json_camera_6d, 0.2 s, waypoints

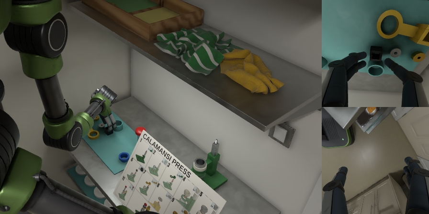R 205 556 901, -4 80 59, 100 -1 8, 126, tips 0 -75 146, 12 74 147, -12 74 147. L -255 85 1596, 10 73 68, -63 -48 61, 41, tips 0 30 145, 12 -28 146, -12 -28 146. Base. Camera 1088, 4 -80 -59
{"right": {"position": [0.205, 0.556, 0.901], "rotation": [-0.070, -0.594, 0.802, 0.997, -0.009, 0.081], "gripper": 0.126, "thumb": [0.000, -0.075, 0.146], "index": [0.012, 0.074, 0.147], "middle": [-0.012, 0.074, 0.147]}, "left": {"position": [-0.255, 0.085, 1.596], "rotation": [-0.773, 0.484, -0.411, -0.627, -0.482, 0.612], "gripper": 0.041, "thumb": [0.000, 0.030, 0.145], "index": [0.012, -0.028, 0.146], "middle": [-0.012, -0.028, 0.146]}, "base": [0.000, 0.000, 0.000]}

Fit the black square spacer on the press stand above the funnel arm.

{"right": {"position": [0.206, 0.557, 0.901], "rotation": [-0.070, -0.594, 0.801, 0.997, -0.009, 0.081], "gripper": 0.126, "thumb": [0.000, -0.075, 0.146], "index": [0.012, 0.074, 0.147], "middle": [-0.012, 0.074, 0.147]}, "left": {"position": [-0.255, 0.103, 1.611], "rotation": [-0.772, 0.484, -0.411, -0.628, -0.482, 0.611], "gripper": 0.041, "thumb": [0.000, 0.030, 0.145], "index": [0.012, -0.028, 0.146], "middle": [-0.012, -0.029, 0.146]}, "base": [0.000, -0.001, -0.001]}
